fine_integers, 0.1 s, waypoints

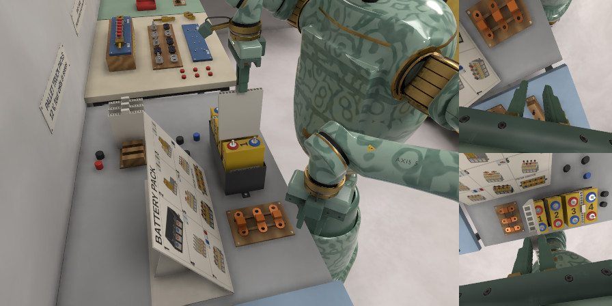R 370 -21 368, 1 0 -100, -18 -98 0, 11. L 364 301 215, 1 0 -100, -65 76 0, 26. Base. Camera 675 588 772, -30 -67 -68, -91 40 1
36988,-2062,36757,31263,-2893,238,1114,36373,30149,21504,-10774,29423,2,2616,0,0,0

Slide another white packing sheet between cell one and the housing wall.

35542,108,35757,31348,-2874,152,861,36401,30145,21454,-10773,29423,-6,2616,-35,-12,-7
